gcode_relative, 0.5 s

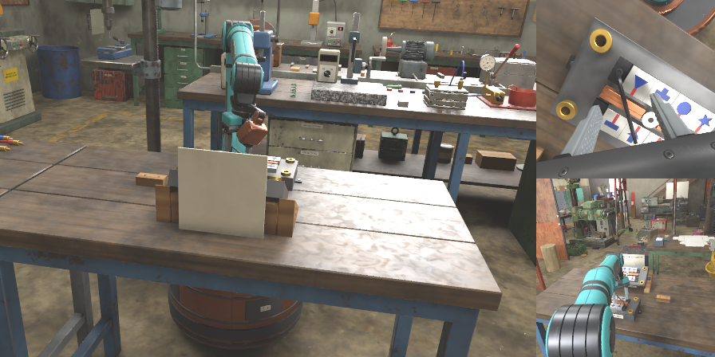R 425 163 78, -7 -11 -99, -82 57 -1, 64. Base. Camera 1677 691 524, -88 -30 -36, -34 94 5

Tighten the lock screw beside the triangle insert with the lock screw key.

G91 G1 X0.3 Y-0.7 Z0.1 A0.0 B0.0 C0.0 S0.0
